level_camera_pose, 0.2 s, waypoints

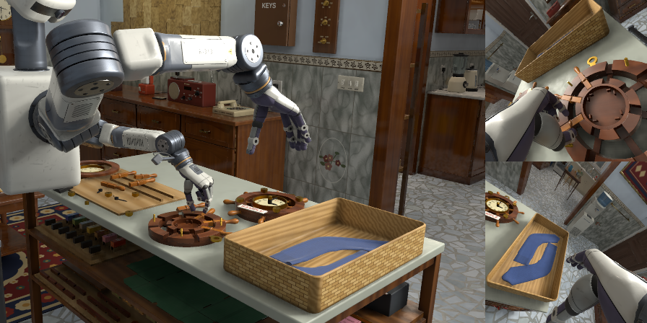R 74 246 1096, 0 100 0, 84 0 55, 96, tips 15 -12 123, 21 106 124, 4 106 125, -13 107 122, -28 104 102. L -116 549 1537, 4 100 2, -90 3 43, 14, tips 15 -26 124, 15 -68 125, 7 -42 72, -10 -41 64, -21 -39 59. Base. Camera 599, 1 25 97, 100 -3 0
R519561524500600500584500555096t500500500i500500500m500500500r500500500l500500500 L471637634504600502410503543014t500500500i500500500m500500500r500500500l500500500 B500500500

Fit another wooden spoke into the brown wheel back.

R518561524 L463630644503600501412502548016t500501500i500499500m499499502r500500502l500500501
